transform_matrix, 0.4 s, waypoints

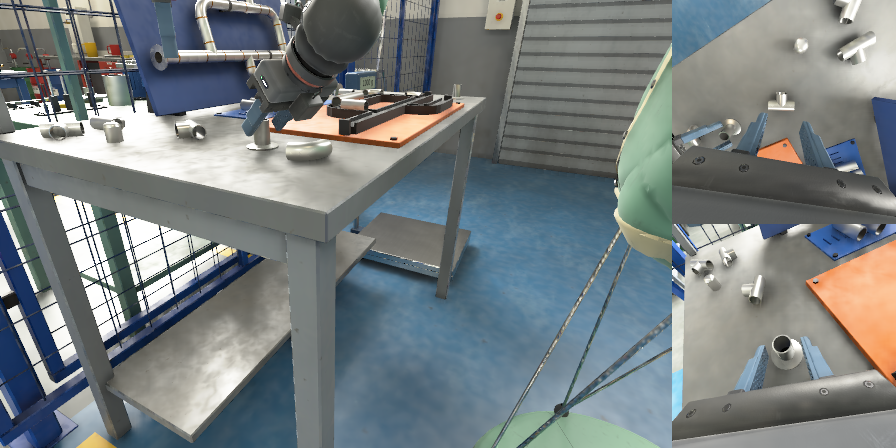R 625 174 838, 76 -7 -64, -9 -100 1, 46. L 794 213 940, 0 -1 -100, 87 -50 0, 46. Camera 182 568 943, 55 -72 -43, -79 -61 1
right matrix: 0.643 -0.089 0.761 0.625 -0.052 -0.996 -0.072 0.174 0.764 0.006 -0.645 0.838; gripper: 0.046
left matrix: 0.498 0.867 -0.003 0.794 0.867 -0.498 -0.005 0.213 -0.006 0.000 -1.000 0.940; gripper: 0.046

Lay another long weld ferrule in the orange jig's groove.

right matrix: 0.643 -0.088 0.761 0.625 -0.052 -0.996 -0.072 0.175 0.764 0.007 -0.645 0.829
left matrix: 0.498 0.867 -0.003 0.794 0.867 -0.498 -0.005 0.213 -0.006 0.000 -1.000 0.941
